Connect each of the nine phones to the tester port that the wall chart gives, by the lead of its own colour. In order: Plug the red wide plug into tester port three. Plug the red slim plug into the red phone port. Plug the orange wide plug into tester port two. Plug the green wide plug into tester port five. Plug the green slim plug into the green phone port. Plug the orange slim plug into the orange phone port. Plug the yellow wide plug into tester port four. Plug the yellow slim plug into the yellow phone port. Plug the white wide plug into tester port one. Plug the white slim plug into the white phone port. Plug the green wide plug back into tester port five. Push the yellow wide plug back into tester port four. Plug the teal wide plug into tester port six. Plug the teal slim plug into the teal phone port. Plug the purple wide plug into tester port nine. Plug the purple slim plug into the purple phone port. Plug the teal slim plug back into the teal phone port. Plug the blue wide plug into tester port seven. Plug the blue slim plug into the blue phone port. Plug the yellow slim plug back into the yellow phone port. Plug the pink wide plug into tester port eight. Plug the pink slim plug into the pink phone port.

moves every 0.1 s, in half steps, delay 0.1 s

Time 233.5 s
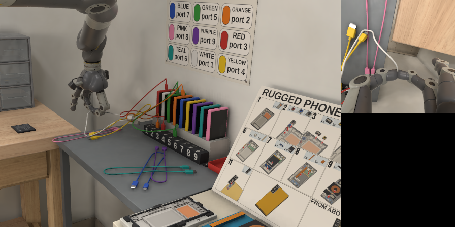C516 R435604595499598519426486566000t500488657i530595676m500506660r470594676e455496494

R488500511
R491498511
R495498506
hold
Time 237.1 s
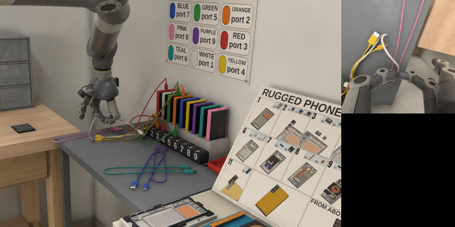C516 R446607580499598519426486566000t500488657i530595676m500506660r470594676e464494481

hold
hold
hold
hold
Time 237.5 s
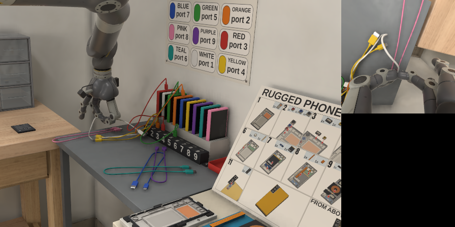C516 R446607580499598519426486566000t500488657i530595676m500506660r470594676e464494481

hold
hold
hold
hold
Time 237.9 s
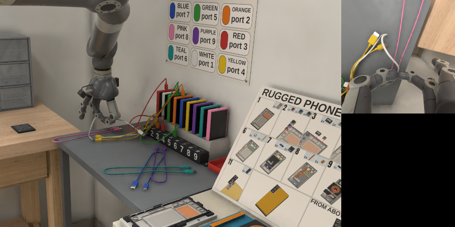C516 R446607580499598519426486566000t500488657i530595676m500506660r470594676e464494481

R503484497
R507468495e507484485
R508460494
R508462494
